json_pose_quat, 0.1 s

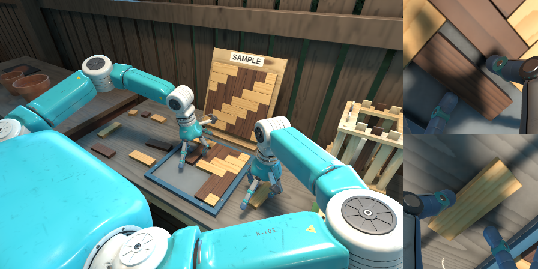R 452 -299 34, 0 0 -100, 12 99 0, 42, tips 0 -28 123, 96 0 108, 0 28 123, -96 0 108. L 474 -33 34, 8 -19 -98, 5 -98 20, 43, tips 0 28 123, 96 0 109, 0 -28 123, -95 0 110. Base. Camera -3 -446 588, 62 50 -60, 61 -79 -4
{"right": {"position": [0.452, -0.299, 0.034], "rotation": [0.002, 0.061, 0.998, -0.001], "gripper": 0.042, "thumb": [0.000, -0.028, 0.123], "index": [0.096, 0.000, 0.108], "middle": [0.000, 0.028, 0.123], "ring": [-0.096, 0.000, 0.108]}, "left": {"position": [0.474, -0.033, 0.034], "rotation": [0.099, 0.994, 0.030, 0.039], "gripper": 0.043, "thumb": [0.000, 0.028, 0.123], "index": [0.096, 0.000, 0.109], "middle": [0.000, -0.028, 0.123], "ring": [-0.095, 0.000, 0.110]}, "base": [0.000, 0.000, 0.000]}

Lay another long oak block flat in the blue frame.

{"right": {"position": [0.452, -0.300, 0.018], "rotation": [-0.002, 0.061, 0.998, 0.000], "gripper": 0.031, "thumb": [0.000, -0.022, 0.123], "middle": [0.000, 0.023, 0.123], "ring": [-0.096, 0.000, 0.109]}, "left": {"position": [0.475, -0.045, 0.033], "rotation": [0.101, 0.994, 0.030, 0.040], "index": [0.096, 0.000, 0.108], "middle": [0.000, -0.029, 0.123], "ring": [-0.096, 0.000, 0.108]}}
